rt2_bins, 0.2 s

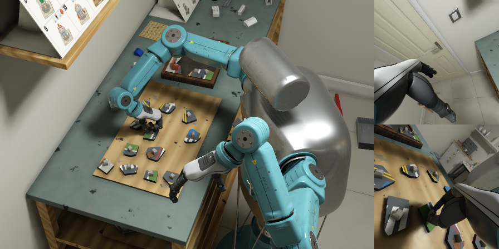R 420 -321 38, 0 0 -100, -100 0 0, 4, tips 15 32 125, 16 59 126, 6 43 74. L 387 310 475, 0 0 -100, -100 0 0, 96, tips 15 12 123, 21 -106 124, 4 -106 125. Base. Camera 583 1066 1509, -15 -68 -72, -98 19 2

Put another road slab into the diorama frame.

0 128 128 137 128 128 128 247 128 128 128 128 128 128 129 128 127 128 128 128 128 128 128 0 128 128 128 128 128 128 128 128 128 128 128 128
